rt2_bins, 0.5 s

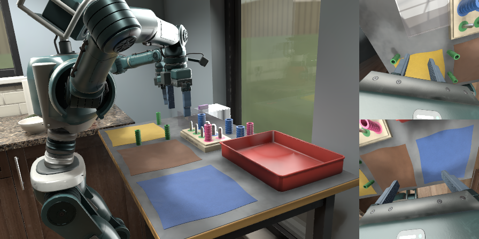R 308 -280 208, 0 0 -100, 0 -100 0, 110. L 438 166 139, 5 -3 -100, -47 -88 0, 48. Base. Camera -12 -1052 406, 37 89 -27, 91 -40 -6

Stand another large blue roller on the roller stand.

0 128 128 128 128 128 128 0 120 200 115 131 136 136 137 128 128 128
